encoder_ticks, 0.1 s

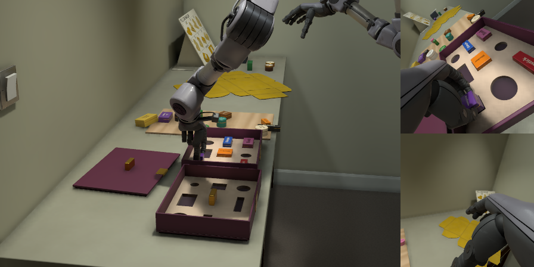R joints -18 10 137 20 -55 21, 431 -227 334, 38 42 -82, 92 -14 36, 96, tips 15 -12 123, 26 105 124, 5 106 125, -16 106 122, -40 102 103. L joints -44 43 102 76 -32 -65, 171 405 43, -3 2 -100, -70 72 4, 25, tips 15 -27 124, 22 -68 125, 5 -67 125, -12 -43 55, -28 -40 51. Torso joints 648. Base. Camera -1128 1328 676, 77 -55 -33, -58 -81 0
1843,2165,3606,2274,1422,2285,96,15,-12,123,26,105,124,5,106,125,-16,106,122,-40,102,103,1550,2542,3210,2916,1679,1310,25,15,-27,124,22,-68,125,5,-67,125,-12,-43,55,-28,-40,51,648,0,0,2048

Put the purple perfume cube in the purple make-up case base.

1843,2165,3606,2275,1422,2285,96,15,-12,123,26,105,124,5,106,125,-16,106,122,-40,102,103,1559,2532,3197,2919,1672,1297,11,15,-38,122,22,-62,123,5,-62,123,-12,-43,55,-27,-40,51,648,0,0,2048
